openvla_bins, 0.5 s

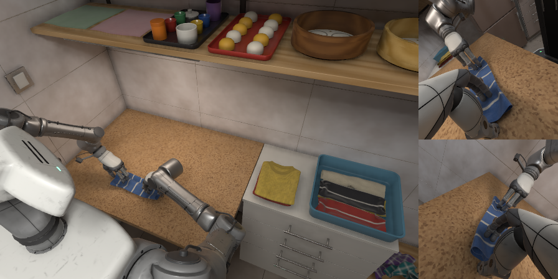R -251 247 1190, 3 71 70, -91 -27 31, 50, tips 13 17 134, 26 84 135, 7 84 135, -11 43 71. L -449 190 1266, 8 73 68, -91 -23 35, 54, tips 13 -15 134, 25 -86 135, 7 -86 135, -11 -44 71. Base. Camera 1806, -5 -72 -69

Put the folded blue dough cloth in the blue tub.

124 126 129 129 125 131 77 129 137 127 128 122 128 128 122 128 128 128 127 133 129 126 127 130 125 60 129 120 128 128 136 128 128 136 128 128 128 128 128 128 128
